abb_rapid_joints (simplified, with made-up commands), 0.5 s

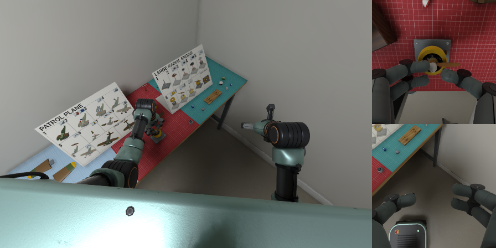R joints -11 7 136 2 -88 92, 459 -265 318, 60 -5 -80, 1 -100 8, 48, tips 0 -34 129, 12 32 130, -12 31 131. L joints 18 -3 69 -2 -86 139, 518 212 90, 2 -2 -100, 74 -67 3, 15, tips 0 18 129, 12 -14 130, -12 -14 130. Torso joints 937. Base. Camera 120 5 863, 50 4 -86, 8 -100 0
T_ROB_R: MoveAbsJ [-10.6,7.1,135.9,1.7,-88.1,91.9], v10, fine, tool0;
T_ROB_R: g_MoveTo 48.2;
T_ROB_R: Set_thumb [0.0,-33.5,129.0];
T_ROB_R: Set_index [11.5,32.0,130.5];
T_ROB_R: Set_middle [-11.5,31.5,130.6];
T_ROB_L: MoveAbsJ [18.0,-2.7,69.0,-1.7,-85.7,138.7], v10, fine, tool0;
T_ROB_L: g_MoveTo 14.5;
T_ROB_L: Set_thumb [0.0,17.8,129.0];
T_ROB_L: Set_index [11.5,-13.5,130.2];
T_ROB_L: Set_middle [-11.5,-14.1,129.7];
Set_torso [937.4];
Set_base [0.0,0.0,0.0];

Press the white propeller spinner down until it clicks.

T_ROB_R: g_MoveTo 48.0;
T_ROB_R: Set_index [11.5,32.0,130.4];
T_ROB_R: Set_middle [-11.5,31.6,130.5];
T_ROB_L: MoveAbsJ [17.9,-2.7,70.2,-1.6,-86.8,138.6], v20, fine, tool0;
T_ROB_L: g_MoveTo 27.0;
T_ROB_L: Set_thumb [0.0,22.4,129.8];
T_ROB_L: Set_index [11.5,-21.2,130.1];
T_ROB_L: Set_middle [-11.5,-21.4,130.7];
Set_base [0.0,-0.2,0.0];
